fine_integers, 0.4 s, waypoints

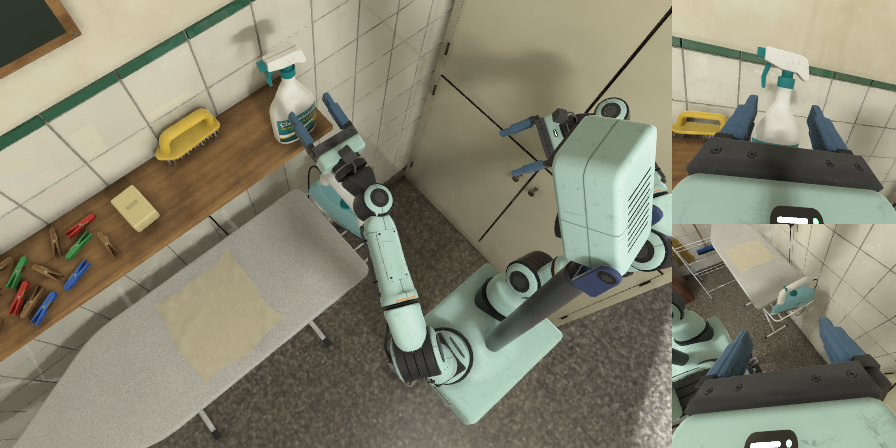R 230 -255 1279, 46 67 -59, 87 -46 16, 94. L 509 139 1502, 97 -8 25, -8 -100 0, 70. Camera 44 458 2297, 29 -24 -93, -63 -77 0
23033,-25470,127913,-21087,-13918,-11922,9400,50855,13882,150224,18865,-797,24259,7032

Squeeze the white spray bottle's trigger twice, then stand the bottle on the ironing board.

23100,-25475,127902,-21088,-13916,-11915,9400,58243,13029,151690,18332,-876,24593,4352
